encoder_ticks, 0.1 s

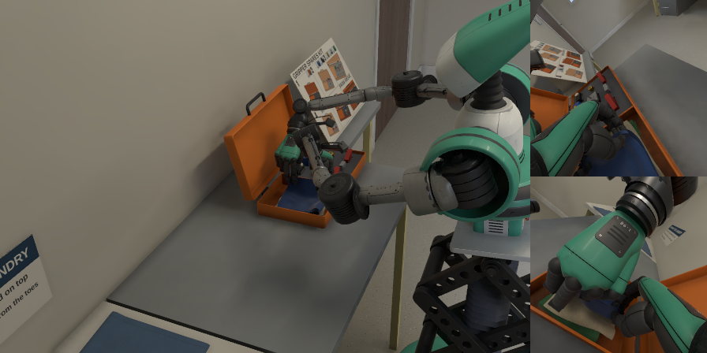R joints 82 33 -87 54 127 -68 -82, 588 -142 866, -1 10 -99, 0 99 10, 0, tips 16 41 122, 24 56 125, 6 55 124, -10 43 56, -22 42 51. L joints 72 2 -73 65 79 -67 -36, 490 -145 865, -1 10 -99, 1 99 10, 1, tips 15 -42 123, 23 -58 125, 6 -57 124, -10 -43 56, -22 -42 51. Torso joints 260. Base. Camera -62 1324 1838, 39 -76 -51, -91 -42 -6
2981,2421,1053,2659,3491,1276,1115,0,16,41,122,24,56,125,6,55,124,-10,43,56,-22,42,51,2864,2072,1220,2783,2949,1281,1641,1,15,-42,123,23,-58,125,6,-57,124,-10,-43,56,-22,-42,51,260,0,0,2048

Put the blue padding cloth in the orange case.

2982,2421,1050,2657,3484,1275,1115,0,17,51,118,22,50,122,6,51,122,-10,43,56,-21,42,51,2858,2074,1223,2786,2947,1293,1637,0,16,-53,118,22,-50,122,6,-51,121,-11,-42,56,-21,-42,51,260,0,0,2048
